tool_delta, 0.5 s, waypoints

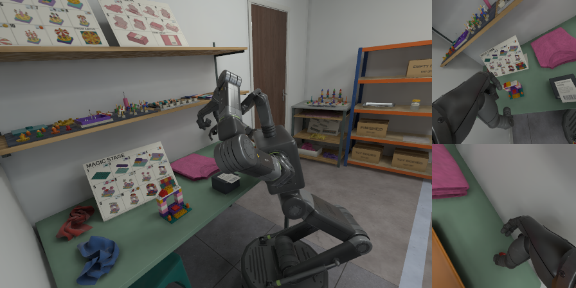R -55 559 1679, 0 100 -1, -97 0 23, 53, tips 15 13 125, 24 80 125, 7 81 126, -10 40 66, -21 40 59. L -45 245 842, 0 100 0, 91 0 -42, 28, tips 16 -17 106, 16 -77 107, 6 -44 74, -10 -40 66, -21 -39 60. Base. Camera 648, -3 34 94, 100 9 0

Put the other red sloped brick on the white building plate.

R439495538500499482501t500500500i500501500m500500500r500500499l500500499 L500500500500500500499t500501500i500499500m500500500l500500500 B500500500
